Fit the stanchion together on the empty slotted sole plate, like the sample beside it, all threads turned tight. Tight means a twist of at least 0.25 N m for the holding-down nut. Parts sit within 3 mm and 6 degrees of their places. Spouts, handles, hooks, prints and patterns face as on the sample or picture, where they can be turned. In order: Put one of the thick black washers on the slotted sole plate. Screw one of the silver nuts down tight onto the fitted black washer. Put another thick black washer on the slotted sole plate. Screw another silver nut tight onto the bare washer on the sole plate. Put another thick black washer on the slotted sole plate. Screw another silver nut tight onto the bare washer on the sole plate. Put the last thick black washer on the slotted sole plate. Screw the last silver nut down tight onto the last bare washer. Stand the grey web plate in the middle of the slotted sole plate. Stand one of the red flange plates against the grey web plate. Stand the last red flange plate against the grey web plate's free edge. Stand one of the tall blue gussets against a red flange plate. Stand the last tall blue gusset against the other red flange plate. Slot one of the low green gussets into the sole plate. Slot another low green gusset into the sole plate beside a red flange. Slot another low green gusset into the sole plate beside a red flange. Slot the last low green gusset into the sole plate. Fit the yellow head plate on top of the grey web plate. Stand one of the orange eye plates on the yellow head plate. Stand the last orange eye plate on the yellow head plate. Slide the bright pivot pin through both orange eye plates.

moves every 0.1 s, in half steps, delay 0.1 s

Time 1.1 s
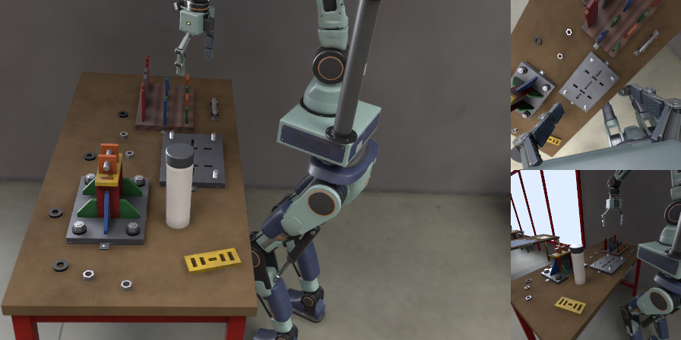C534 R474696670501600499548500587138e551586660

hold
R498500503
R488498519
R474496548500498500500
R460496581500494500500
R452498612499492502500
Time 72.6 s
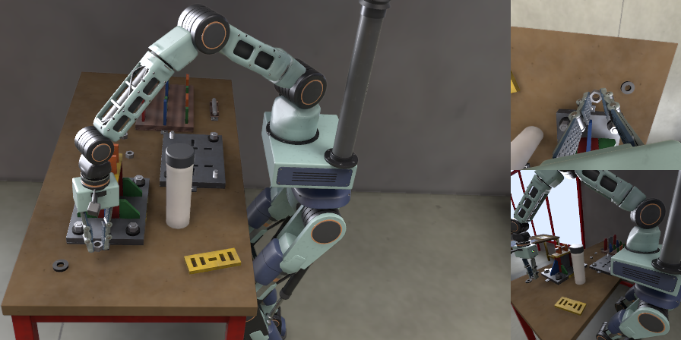C534 R429750532499600499410498457023e483625571

R525426576502480497500
R525428576501476498500e538434555
R525428576501472498500
R526430578501470498500
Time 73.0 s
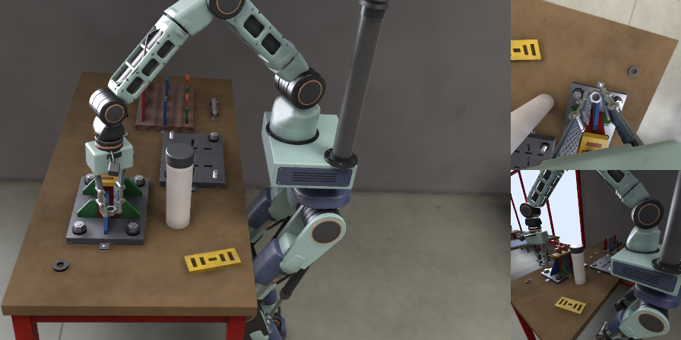C534 R434734548499600499418499443023e490609583

R527438581501470498500
R528456582501470498500
R530476583503470499500
R531502589503468499500
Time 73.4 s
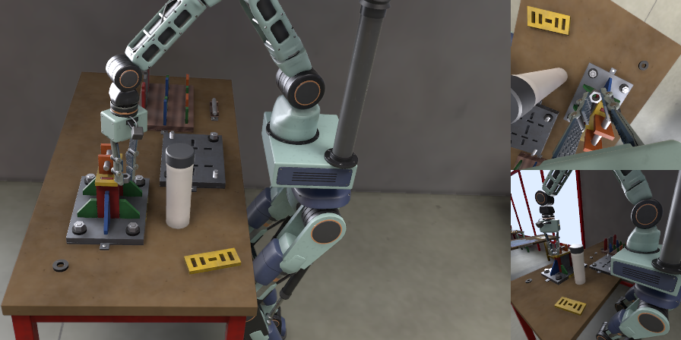C534 R440723565499600499433499426023e500598597

R533524593501468498500
R531536593501470498500
R531540593501472498500
R532542594503474499500
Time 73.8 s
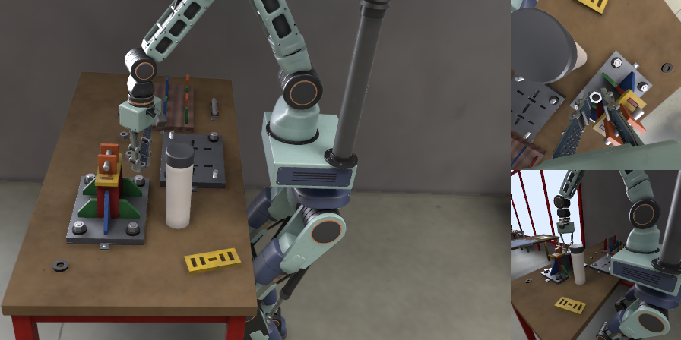C534 R447728585500600499452500412023e504594606

R532544594503476499500
R530544590501484498500
R531546589
R531550589
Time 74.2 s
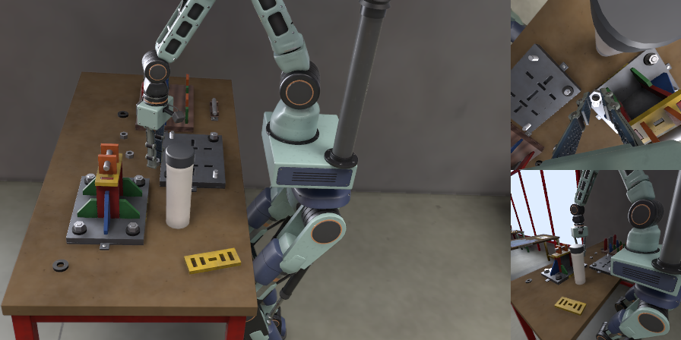C534 R454738605501600500465500406023e503594615

R531552586502504501500
R526548574502510501500e477518525
R521542561502514501500e474520519
R512532536502512501500e478516512
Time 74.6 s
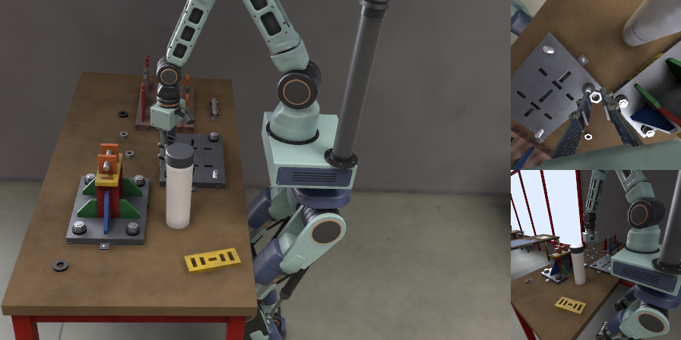C534 R460748622500600500461500408023e498598623

R505524515e482514505
R502512504501502498500e489508498
hold
hold
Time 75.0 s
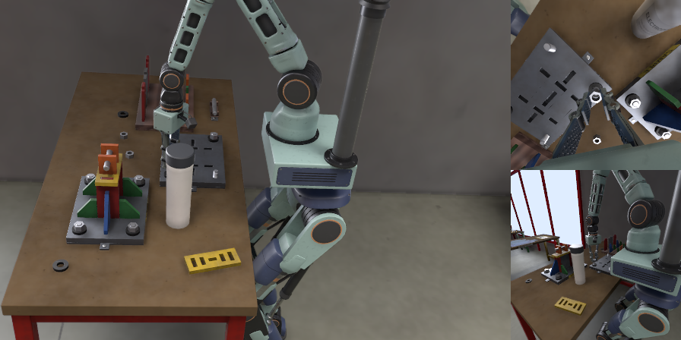C534 R461753626501600500457500410023e494601625

hold
hold
R501508498
R500516496
R499516497
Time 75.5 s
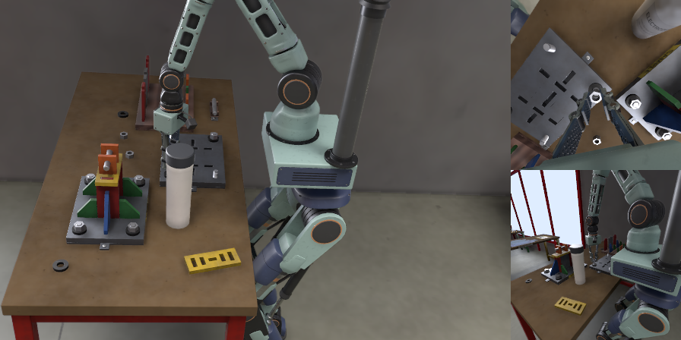C534 R462754626501600500457500410023e493601625

R500514500
R500516500
R500518500
R500512500
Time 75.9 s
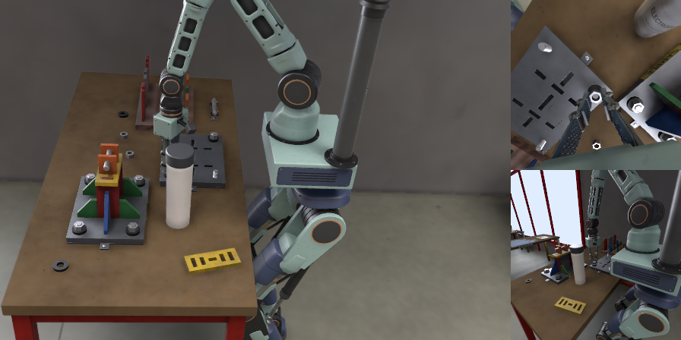C534 R462757625501600500457501410023e490604624

hold
hold
R498506499499546502500
R498506499499592502500
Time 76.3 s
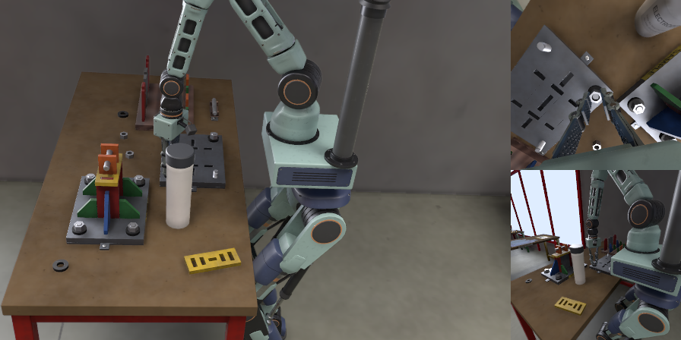C534 R462758625501600500454500411023e489604625

R499506497499610502500
R499506497499612502500
R499504497499610502500
R499504497499612502500e493504467
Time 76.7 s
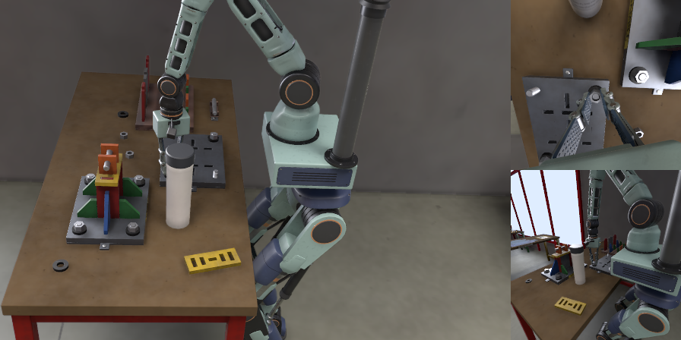C534 R462758626501600500404501472023e489604620

R499504497499610502500
R498504496499610502500
R498504496499612502500
R498504496501612503500
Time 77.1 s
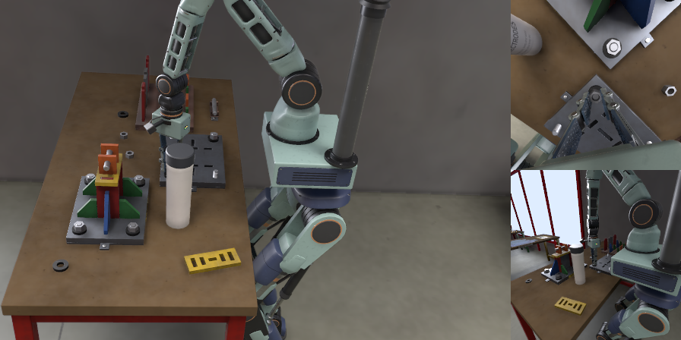C534 R462758626501600500414501551023e488605612

R498504496502612501500
R498504496502612501500e495510456
R498504496502612501500
R498504496502612501500e493514451
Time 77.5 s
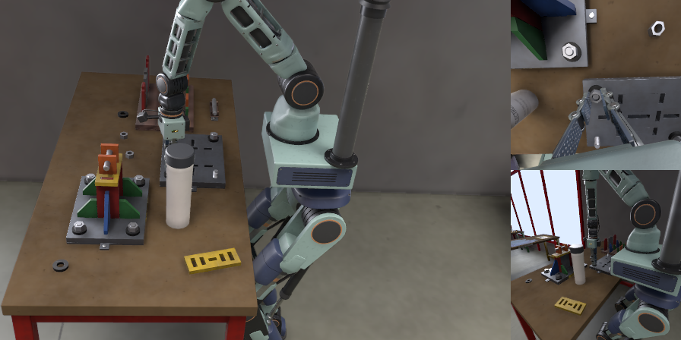C534 R462758626501600500479501598023e487606605

R498504496502612501500
R499504494502610501500
R499504494502610501500
R499504494500610500500e496522447
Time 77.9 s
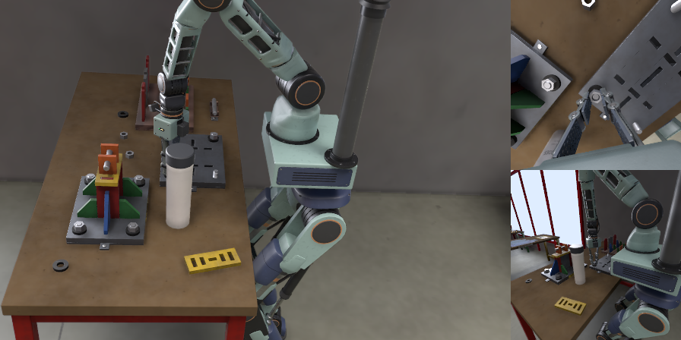C534 R462758626501600500558500582023e486609596

R500504496500610500500
R500504496501612498500
R500504496501612498500
R500502496500610500500
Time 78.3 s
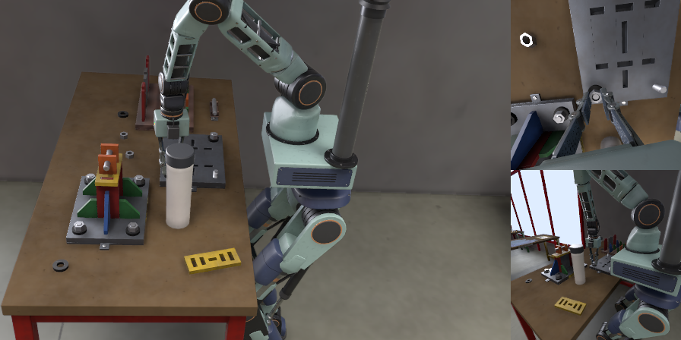C534 R462758626500600500599500513023e485613587

R500502496498612499500
R500502496498612499500e495526459
R502502494499610497500
R502502494498610499500
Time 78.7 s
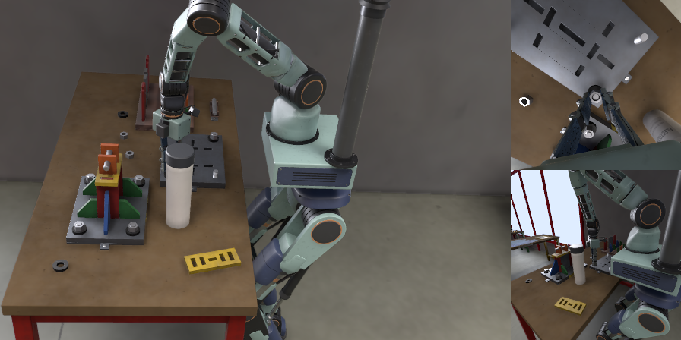C534 R462758626500600500577500436023e485617579

R502502494498610499500
R502502494498602499500
R502502494498566499500e500516481
hold
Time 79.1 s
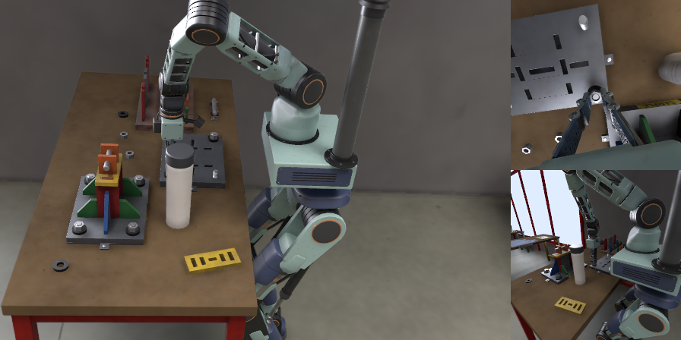C534 R462758626500600500512500401023e485621574

hold
hold
R502502494498500499521
hold
hold
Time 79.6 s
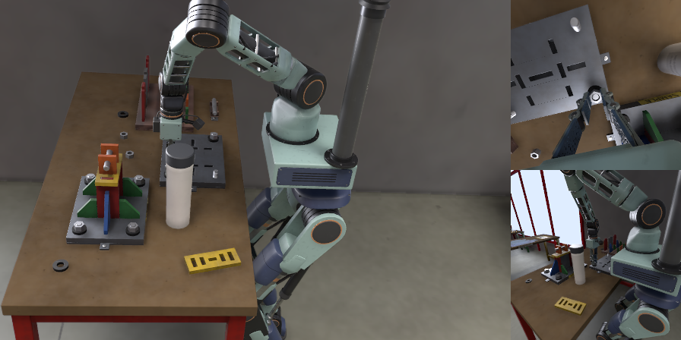C534 R462758626500600501508501400023e485622572

hold
hold
hold
R500500500500478500500
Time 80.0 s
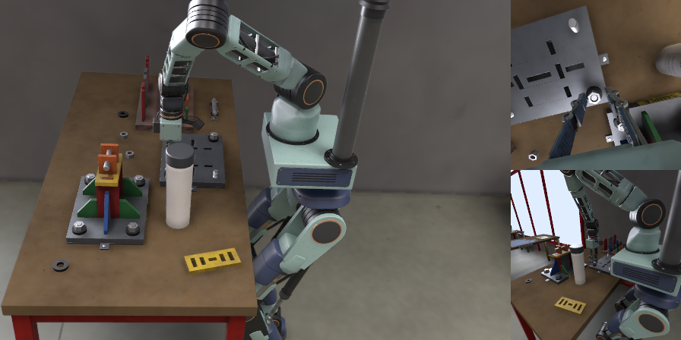C534 R462758625501600500508500400044e485622572

R500500500500434500500
R500500500500402500500e499482523
R500498500500394500500
R500498500500394500500e500482526
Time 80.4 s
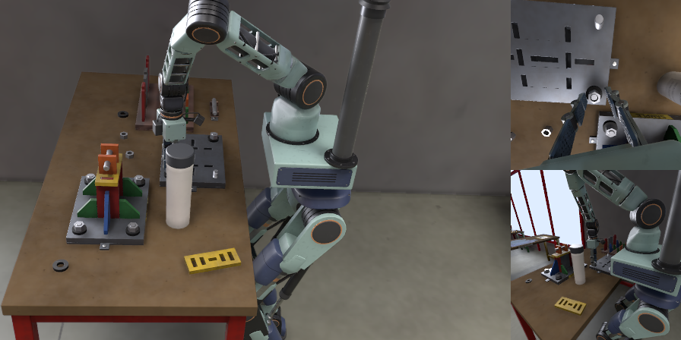C534 R462758625501600500548500412044e485620575

R502500501500392500500
R500500500500392500500e501482532
R500498500498392499500
R500498500498394499500e503482533
